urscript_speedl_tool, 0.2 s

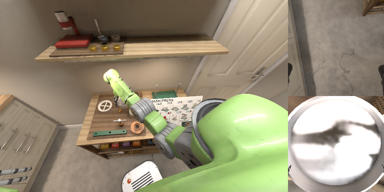R -159 632 486, 17 98 3, 90 -17 39, 126, tips 19 -78 144, 18 77 144, -18 75 145, -18 -76 144. L -656 599 13, -18 96 21, 98 19 -3, 126, tips 18 74 147, 18 -74 147, -18 -74 147, -18 74 147. Base. Head -28 50. Camera 1675, 0 77 64, 100 0 0

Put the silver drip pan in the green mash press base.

speedl(in_tool([-0.038, 0.268, 0.054, -0.06, -0.06, 0.21]), a=5) # right
rq_move(6) # right
set_thumb([0.000, 0.005, 0.000]) # right
set_index([0.000, 0.000, 0.000]) # right
set_middle([0.000, 0.000, 0.000]) # right
set_ring([0.005, 0.000, 0.000]) # right
speedl(in_tool([0.000, 0.000, 0.000, 0.00, 0.00, 0.00]), a=5) # left
rq_move(0) # left
set_thumb([0.000, 0.000, 0.000]) # left
set_index([0.000, 0.000, 0.000]) # left
set_middle([0.000, 0.000, 0.000]) # left
set_ring([0.000, 0.000, 0.000]) # left
set_base([0.000, 0.000, 0.00])
set_head([0.00, 0.00])
